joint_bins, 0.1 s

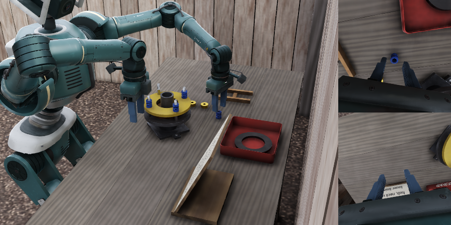R joints 136 32 -121 116 -56 74 -112, 370 -118 212, 0 0 -100, 0 100 0, 46. L joints 99 42 -113 82 -81 75 15, 533 265 55, 0 0 -100, -38 -93 0, 40. Torso joints 381. Base. Camera 861 -1167 898, -30 81 -51, 94 33 -3

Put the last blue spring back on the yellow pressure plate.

128 128 128 128 128 128 128 107 126 128 128 127 127 126 128 92 128 128 128 128
